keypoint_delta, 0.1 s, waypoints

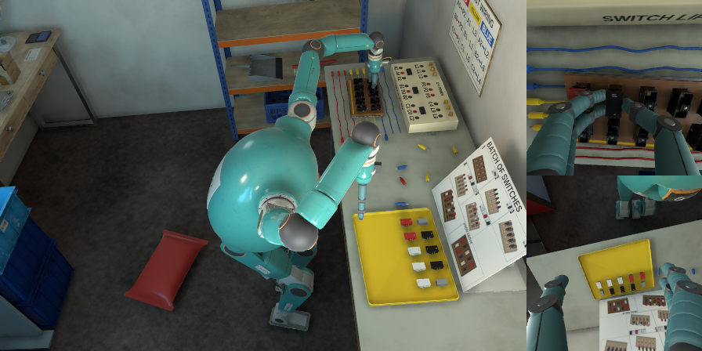R 165 1035 834, 0 100 0, 17 0 99, 126, tips 0 -75 146, 12 74 147, -12 74 147. L 358 1320 1716, 1 100 4, -7 4 -100, 17, tips 0 17 144, 12 -17 146, -12 -17 146. Base. Camera 2188, -9 74 67, 99 12 0

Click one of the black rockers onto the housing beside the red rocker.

R500500500 L501508500501499513499501485t500473486i500522490m500522490 B500500500
